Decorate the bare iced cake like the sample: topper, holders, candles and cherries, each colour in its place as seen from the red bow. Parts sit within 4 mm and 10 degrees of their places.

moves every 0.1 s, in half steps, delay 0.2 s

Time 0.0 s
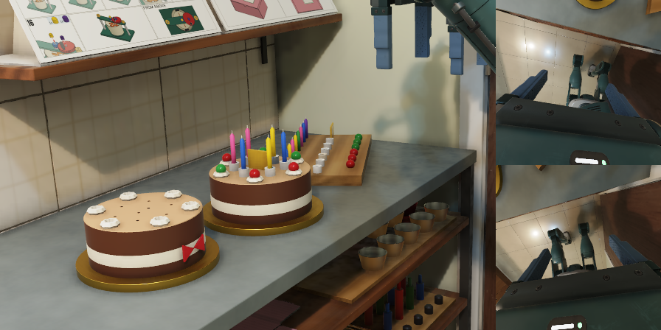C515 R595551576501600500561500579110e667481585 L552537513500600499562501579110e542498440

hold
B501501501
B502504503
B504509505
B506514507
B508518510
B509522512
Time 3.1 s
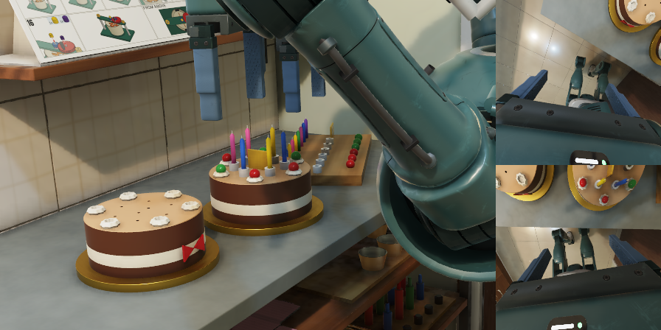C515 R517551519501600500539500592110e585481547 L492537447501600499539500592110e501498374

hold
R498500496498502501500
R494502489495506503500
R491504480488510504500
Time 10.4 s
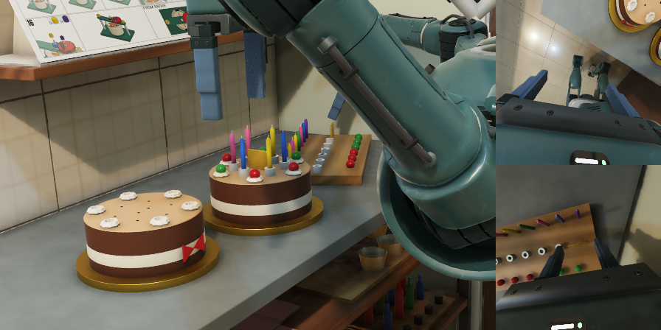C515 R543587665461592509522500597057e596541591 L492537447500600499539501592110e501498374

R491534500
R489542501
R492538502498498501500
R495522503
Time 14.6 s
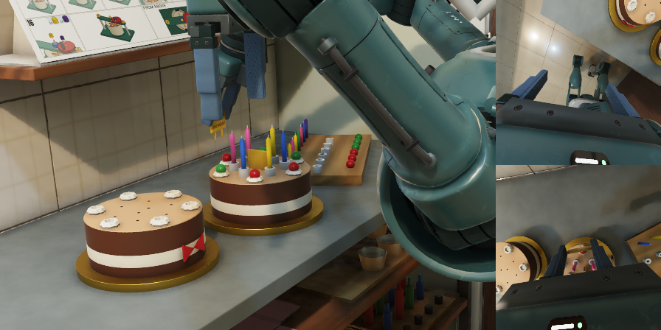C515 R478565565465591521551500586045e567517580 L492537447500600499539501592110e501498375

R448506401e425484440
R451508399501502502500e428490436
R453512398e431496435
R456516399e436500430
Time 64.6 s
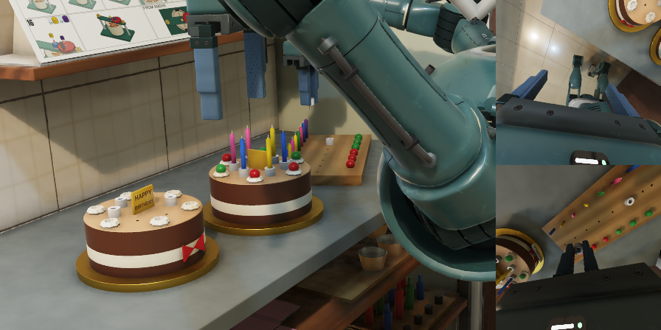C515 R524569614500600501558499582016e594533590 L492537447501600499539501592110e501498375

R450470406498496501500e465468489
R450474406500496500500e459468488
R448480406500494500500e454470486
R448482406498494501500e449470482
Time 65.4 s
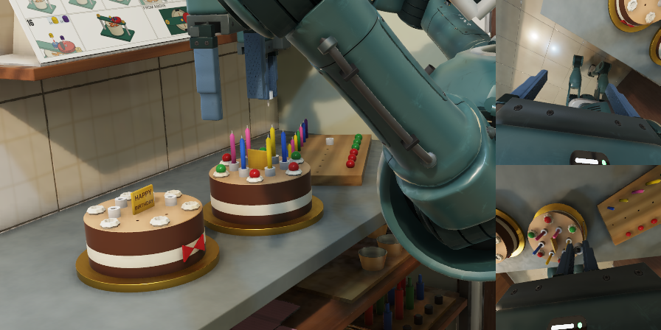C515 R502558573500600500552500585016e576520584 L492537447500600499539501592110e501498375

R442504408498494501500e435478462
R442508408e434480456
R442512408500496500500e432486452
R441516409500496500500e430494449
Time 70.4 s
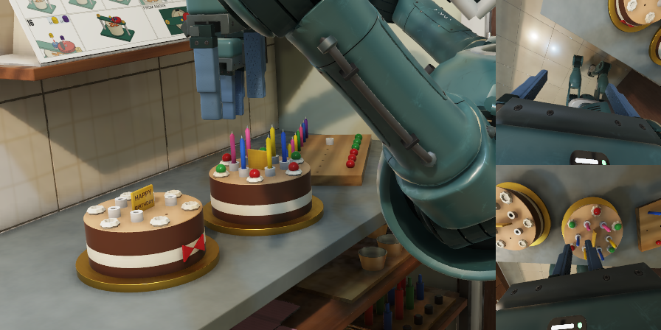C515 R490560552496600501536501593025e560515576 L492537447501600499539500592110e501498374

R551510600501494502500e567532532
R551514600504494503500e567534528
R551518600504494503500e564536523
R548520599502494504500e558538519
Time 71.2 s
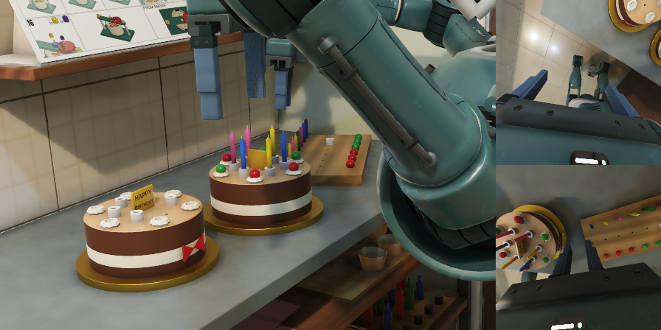C515 R512567595490599503528500596025e589530589 L492537447500600499539500592110e501498374

R543534597502496504500
R544536596501496502500
R542538596501496502500
R542542596
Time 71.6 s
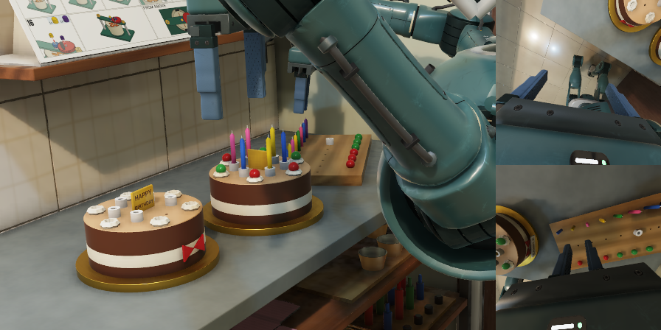C515 R522574617487599503524501597025e597536590 L492537447500600499539500592110e501498374

R542544593503498501500
R543548590
R542550588e481506503
R537544573e478498501
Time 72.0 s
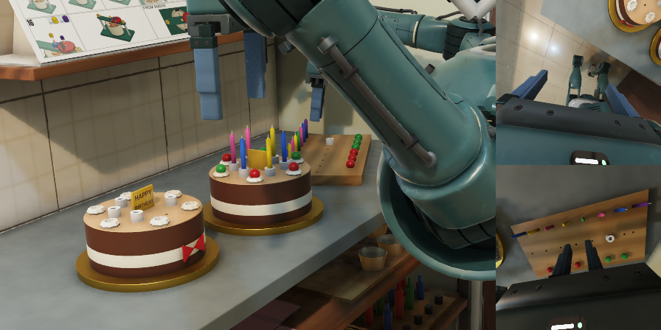C515 R531583637486599503522500598025e598540591 L492537447500600499539500592110e501498374

R527532551e480500501
R513516529
R505508513
R500504504
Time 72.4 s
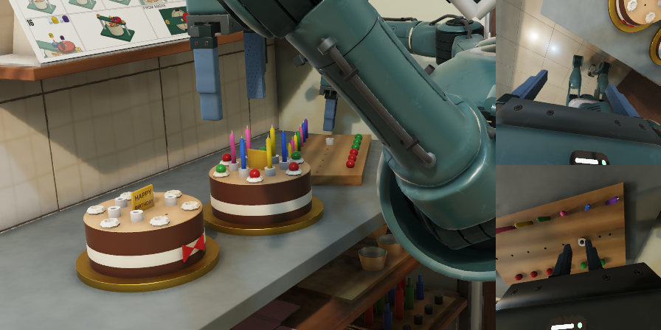C515 R539592651486599503522500597025e594541591 L492537447500600499539501592110e501498374

hold
hold
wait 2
R500514500
R500528500
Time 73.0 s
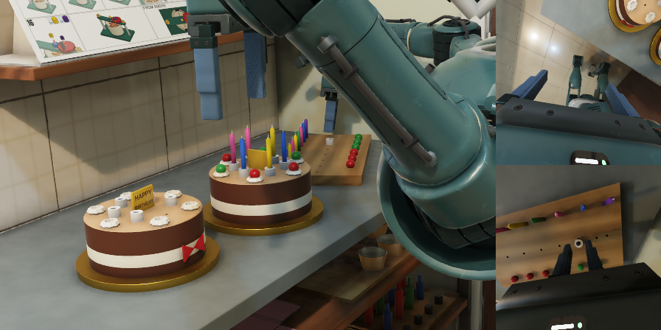C515 R539593652486599503522500598025e593541592 L492537447500600499539501592110e501498374

R498534501
R498530501
R498518501
hold
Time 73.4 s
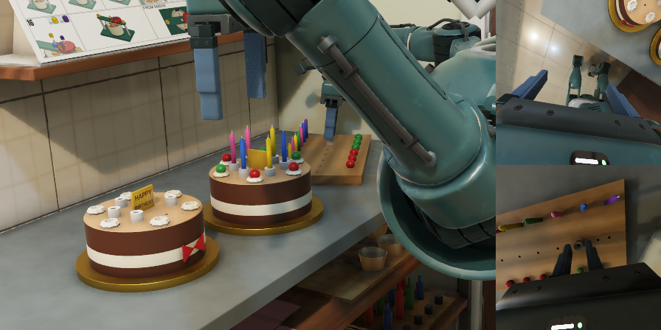C515 R539597652486599503522500597025e593543592 L492537447501600499539501592110e501498374

hold
R500500500500500500496
hold
R500502500
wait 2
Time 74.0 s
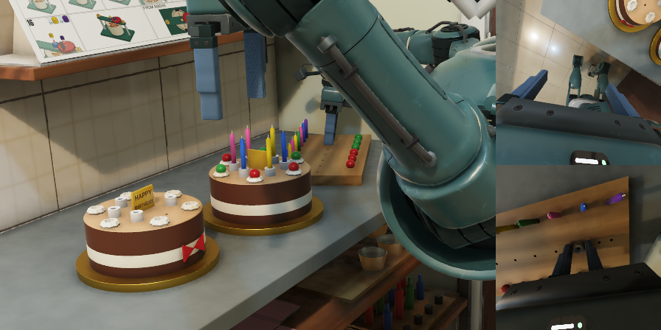C515 R539600653486599503522500597025e593544592 L492537447500600499539501592110e501498374

R500500500500500500496
hold
R500500500500500500496
hold
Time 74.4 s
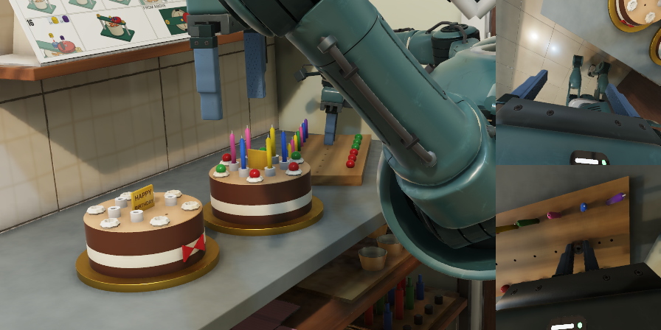C515 R539600652486599503522500597018e593544592 L492537447500600499539501592110e501498374

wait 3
R500480500
R498456496
R495432482
R490416464
R483418441
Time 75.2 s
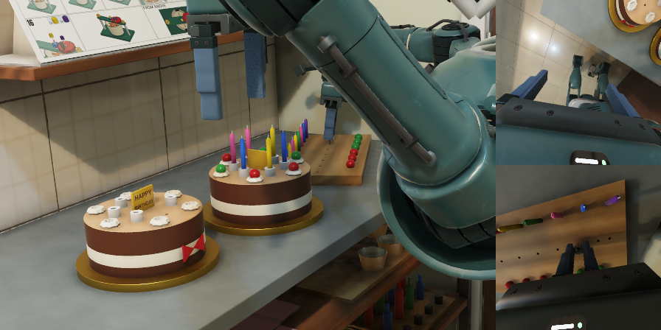C515 R539595652486599503522500597017e593542592 L492537447500600499539501592110e501498374

R473430424
R466442414e520484494
R461450410
R458456407
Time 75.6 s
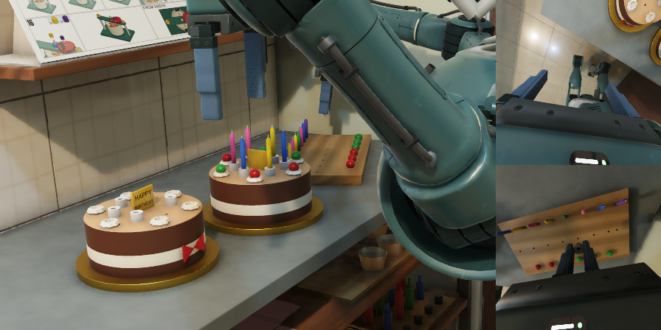C515 R535579641486599504522499597017e598539591 L492537447501600499539501592110e501498374

R452462405
R448466406
R446468406
R447472408e470470495
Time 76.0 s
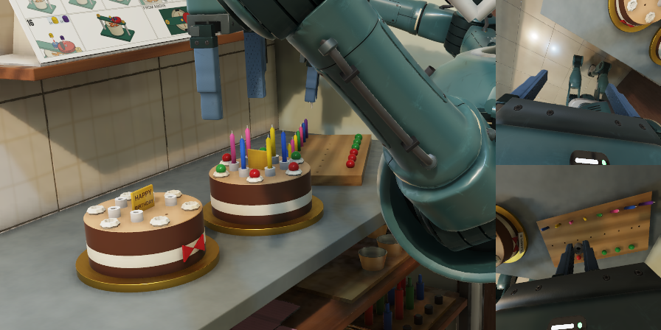C515 R525569621486599504522499597017e598536590 L492537447500600499539501592110e501498375

R444476407e465466494
R441478407e457468491
R441482407e451466488
R442484408
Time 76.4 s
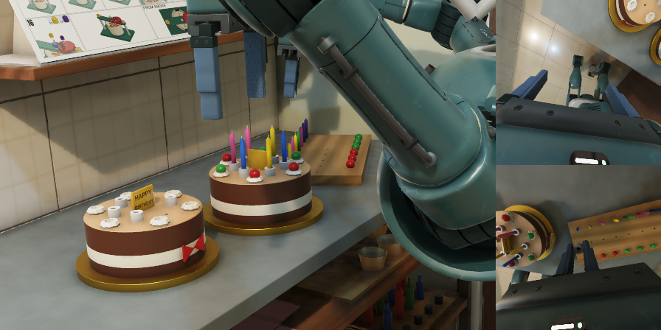C515 R513562600487599504522499597017e592530589 L492537447500600499539501592110e501498375

R441486409
R440490407
R440492407
R441496407e436470468
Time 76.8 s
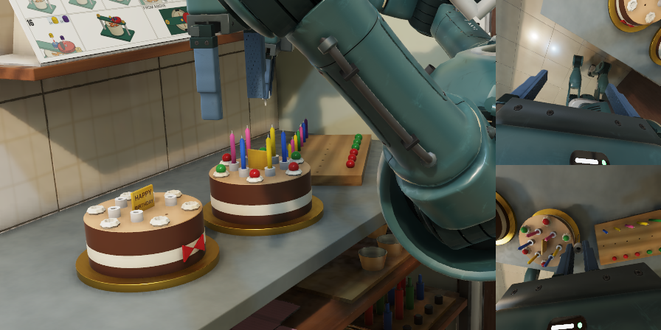C515 R500559580487599504522500597017e580523586 L492537447500600499539501592110e501498375

R441500407e436470464
R441504407e432476461
R441508407e430482458
R444514403e432486452
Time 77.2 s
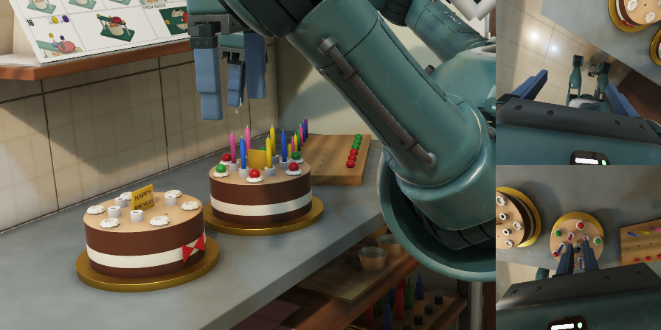C515 R487558560487599504522499597017e565517579 L492537447500600499539501592110e501498375

R447518404e433492450
R449524405e436496448
R455532406e438500447
R459538406e442506447
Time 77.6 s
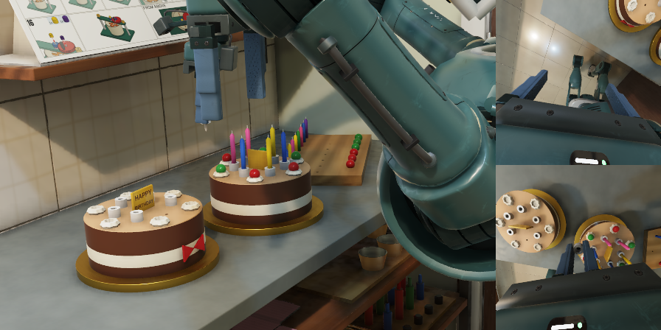C515 R475560539487599504522499597017e550514569 L492537447500600499539501592110e501498375

R464544406e444512446
R471550407e449514446
R477552415e455516449
R484542436
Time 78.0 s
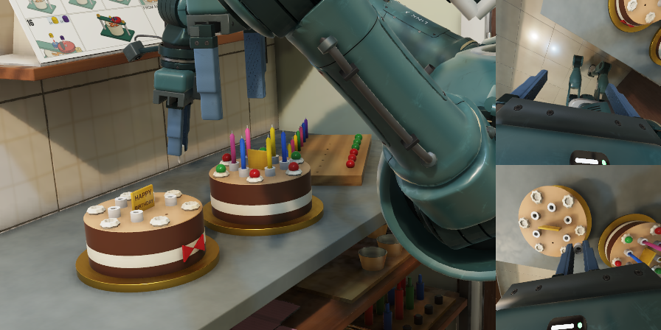C515 R466568518487599503522500597017e536515557 L492537447500600499539501592110e501498375

R492530459
R499516480
R501506493
R499500498
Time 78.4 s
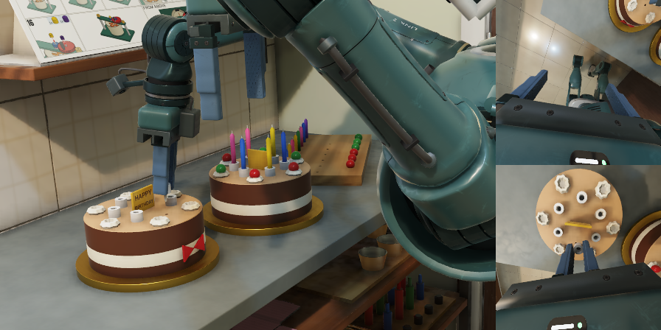C515 R462578504487599503522500597017e529518548 L492537447500600499539501592110e501498375

hold
R500500500
hold
hold
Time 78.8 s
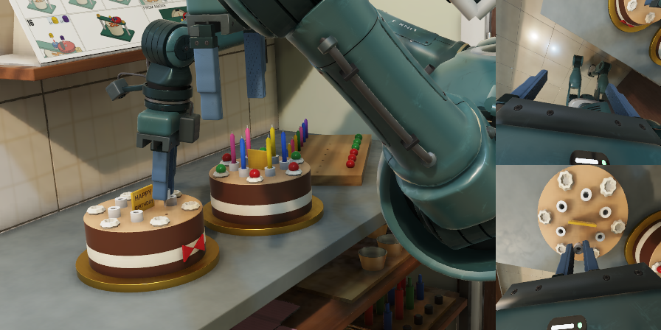C515 R462578503486599503522500597017e528518548 L492537447500600499539501592110e501498374

R501508502
R501516502
R500520500
R500520500
R502520499
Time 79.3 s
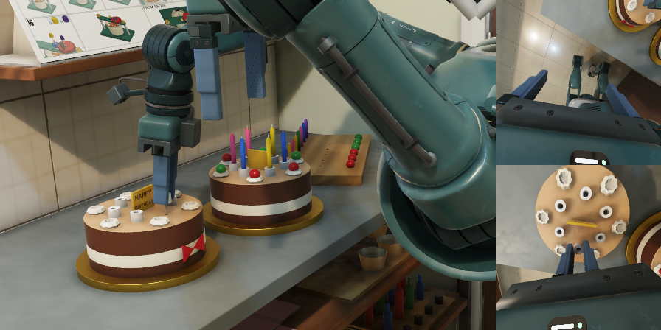C515 R462581503486599503522500597017e528519548 L492537447500600499539501592110e501498374

R500518500
hold
R500502500
hold
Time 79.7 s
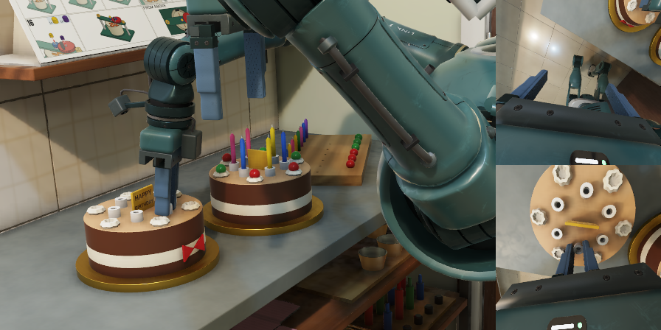C515 R462585503487599503522500597017e527521549 L492537447500600499539501592110e501498374

hold
R500500500500500500510
R500500500500500500508
hold
hold
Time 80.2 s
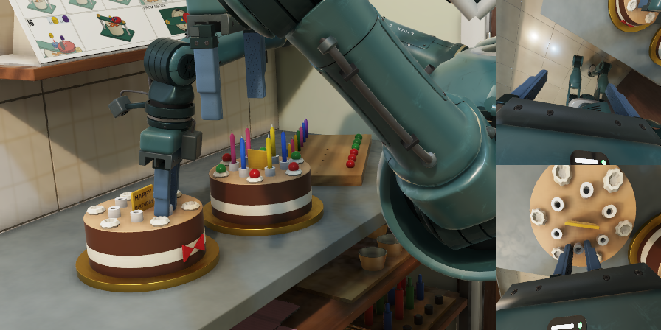C515 R462585503486599503522500597027e527521549 L492537447500600499539501592110e501498374

R500496500
R501482502
R500466509
R502458533e520480517
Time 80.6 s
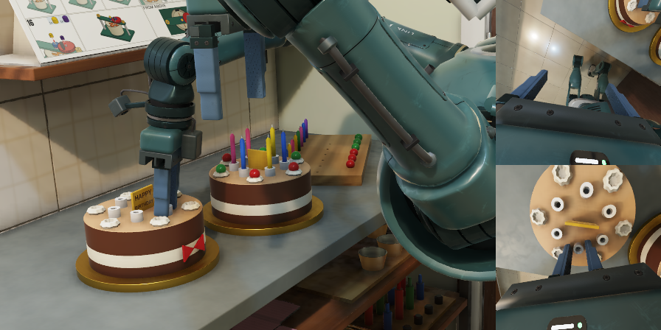C515 R463584503487599503522500597025e527521549 L492537447501600499539501592110e501498374

R506458562e531480533
R508464588e540488549
R513474602e543498556
R516480607e546502557
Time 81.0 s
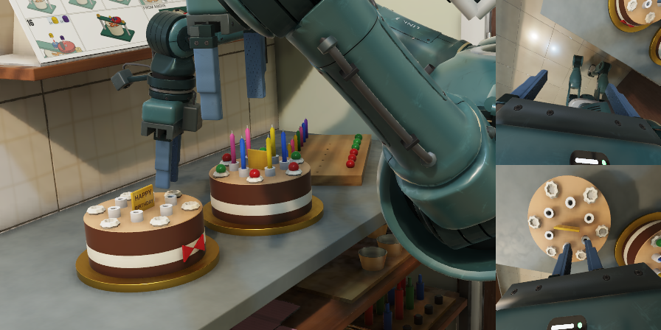C515 R463575513486599503522500597025e531517552 L492537447500600499539500592110e501498374

R518482606500500500496e547504554
R522484606e548506552
R527488606500500500496e550508548
R532492603500500500496e551510545
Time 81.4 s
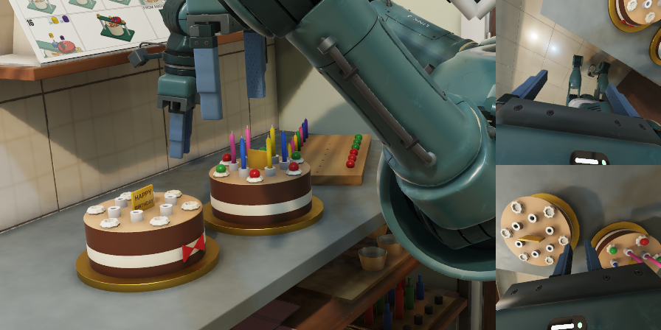C515 R467571536486599503522500597021e541517564 L492537447501600499539500592110e501498374

R536494603e553512544
R542496600e556512543
R549500596e559514539
R554508594502500499500e563518537
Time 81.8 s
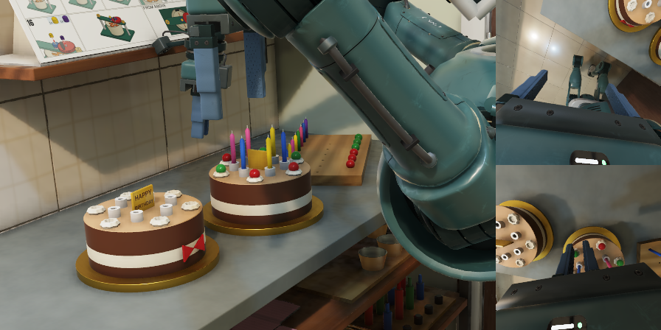C515 R474569558486599502522501598017e553520575 L492537447500600499539500592110e501498374

R559514591e566522535
R566522585e570524533
R569528579
R571536573
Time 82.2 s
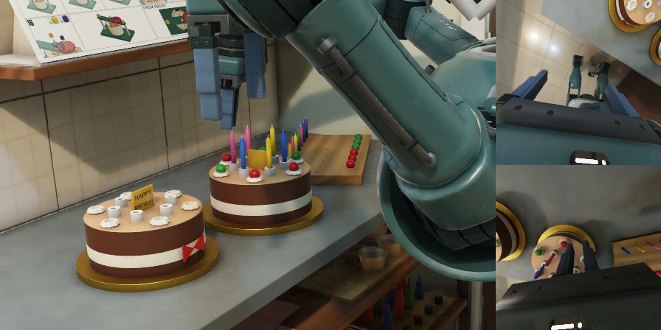C515 R487571578486599503522500598017e567524583 L492537447501600499539500592110e501498374

R571544571
R570550565
R567550557
R550540544
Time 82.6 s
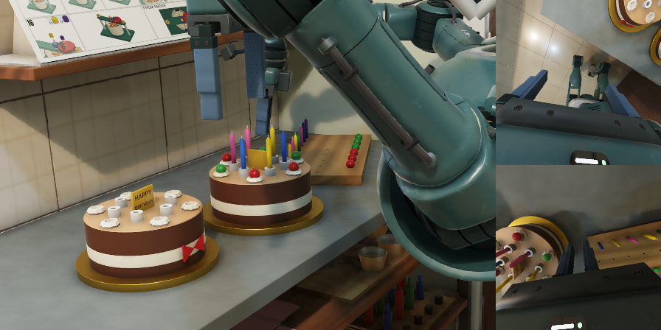C515 R502580594486599503522500598017e583531589 L492537447501600499539500592110e501498374

R533526528
R515514512
R507506505
hold
